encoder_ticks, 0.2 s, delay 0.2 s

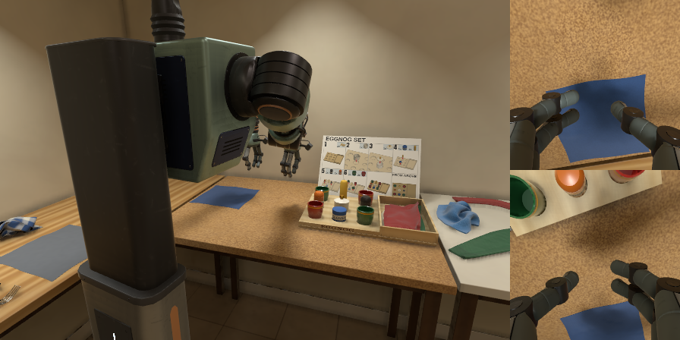R joints 60 -19 38 -6 -99 -157, 651 -32 165, -2 7 -100, -99 13 3, 34, tips 0 -27 145, 12 25 146, -12 25 146. L joints 60 -7 41 -4 -101 0, 676 161 165, -1 0 -100, -99 11 1, 34, tips 0 26 146, 12 -25 146, -12 -25 147. Torso joints 756. Base. Camera -436 -464 510, 84 46 -28, 48 -88 -2
2730,1831,2480,1983,921,264,34,0,-27,145,12,25,146,-12,25,146,2729,1963,2512,2006,898,2043,34,0,26,146,12,-25,146,-12,-25,147,756,0,0,2048

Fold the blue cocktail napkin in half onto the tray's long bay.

2720,1830,2501,1979,912,261,35,0,-27,145,12,25,146,-12,25,146,2722,1961,2528,2003,890,2043,34,0,27,145,12,-26,147,-12,-25,147,756,30,50,2179
